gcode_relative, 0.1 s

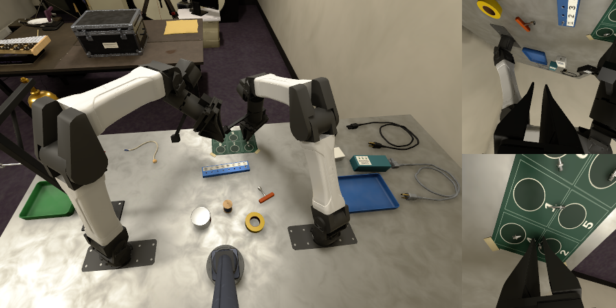R 457 -120 816, 6 -5 -100, 79 62 2, 12. L 326 -14 979, -30 -80 -52, 95 -27 -13, 16. Camera -86 -7 1437, 60 -6 -80, -9 -100 0

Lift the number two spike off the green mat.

T1 G91 G1 X0.0 Y0.0 Z0.0 A0.0 B0.0 C-0.2 S12.1
